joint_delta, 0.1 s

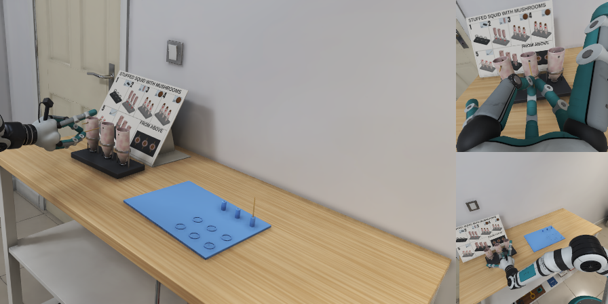R joints -30 48 90 -117 60 -64, 803 202 961, 93 -36 -12, -26 -39 -88, 2, tips 0 -4 145, 112 -36 130, 7 9 147, -7 9 147, -113 -36 129. Torso joints 595. Base. Camera -206 -564 1372, 91 25 -34, 30 -95 11

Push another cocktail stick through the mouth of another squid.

R504496500505486492499t500502499i502499499m499498499r502499499l500500500 B500500500
